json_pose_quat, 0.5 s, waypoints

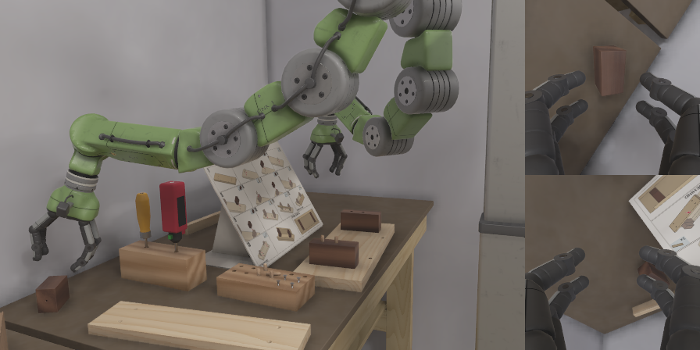R 422 -484 160, 11 -9 -99, 64 77 0, 58, tips 18 -37 147, 18 37 147, -18 37 147, -18 -37 146. L 696 287 100, 30 18 -94, 81 47 35, 58, tips 19 37 146, 18 -37 146, -18 -37 146, -18 37 147. Base. Camera -112 932 420, 46 -87 -17, -89 -46 -4
{"right": {"position": [0.422, -0.484, 0.160], "rotation": [0.066, 0.341, 0.937, -0.025], "gripper": 0.058, "thumb": [0.018, -0.037, 0.147], "index": [0.018, 0.037, 0.147], "middle": [-0.018, 0.037, 0.147], "ring": [-0.018, -0.037, 0.146]}, "left": {"position": [0.696, 0.287, 0.100], "rotation": [0.085, 0.492, 0.853, 0.155], "gripper": 0.058, "thumb": [0.019, 0.037, 0.146], "index": [0.018, -0.037, 0.146], "middle": [-0.018, -0.037, 0.146], "ring": [-0.018, 0.037, 0.147]}, "base": [0.000, 0.000, 0.000]}

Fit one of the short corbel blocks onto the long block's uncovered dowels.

{"right": {"gripper": 0.057, "thumb": [0.018, -0.036, 0.147], "index": [0.018, 0.036, 0.146], "middle": [-0.018, 0.037, 0.146], "ring": [-0.018, -0.036, 0.147]}, "left": {"position": [0.715, 0.294, 0.041], "rotation": [0.096, 0.488, 0.852, 0.163], "thumb": [0.018, 0.036, 0.147], "ring": [-0.018, 0.036, 0.147]}}
